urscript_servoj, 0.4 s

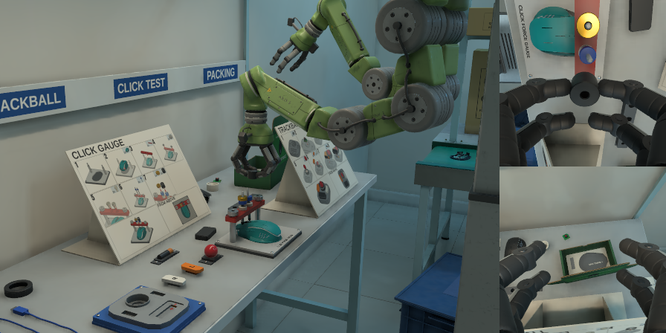R joints 22 -2 80 65 57 -127 125, 603 -352 429, 67 -6 -74, -9 -100 0, 74, tips 18 -45 146, 18 45 147, -18 45 147, -18 -45 147. L joints -14 -14 69 56 59 -146 -108, 484 95 161, -1 0 -100, 100 -1 -1, 22, tips 19 20 131, 18 -18 131, -18 -15 130, -18 14 130. Torso joints 777. Base. Camera -142 1380 562, 43 -86 -25, -89 -45 1
servoj([0.3773, -0.0333, 1.3934, 1.1324, 0.9872, -2.2195, 2.1817]) # right
rq_move(105) # right
set_thumb([0.018, -0.045, 0.146]) # right
set_index([0.018, 0.045, 0.147]) # right
set_middle([-0.018, 0.045, 0.147]) # right
set_ring([-0.018, -0.045, 0.147]) # right
servoj([-0.2446, -0.2430, 1.2125, 0.9755, 1.0224, -2.5416, -1.8863]) # left
rq_move(211) # left
set_thumb([0.019, 0.020, 0.131]) # left
set_index([0.018, -0.018, 0.131]) # left
set_middle([-0.018, -0.015, 0.130]) # left
set_ring([-0.018, 0.014, 0.130]) # left
set_torso([0.777])
set_base([0.000, 0.000, 0.0000])

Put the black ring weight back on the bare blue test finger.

rq_move(104) # right
servoj([-0.1744, -0.2367, 1.1450, 1.0208, 1.0263, -2.4716, -1.9911]) # left
rq_move(242) # left
set_thumb([0.019, 0.018, 0.130]) # left
set_index([0.018, -0.014, 0.129]) # left
set_base([0.000, 0.000, -0.0002])
